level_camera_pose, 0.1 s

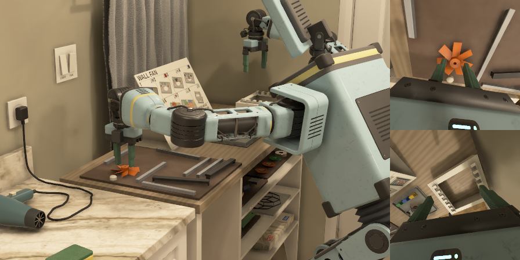R 255 492 2605, 0 100 0, 69 0 72, 110. L -223 660 1872, 1 100 0, 89 -1 -46, 40. Base. Camera 706, 0 28 96, 100 0 0
R564623901500600500569500572110 L444665718501600500589499454040 B500500500

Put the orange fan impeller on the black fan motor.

L444667718501600500589499454040
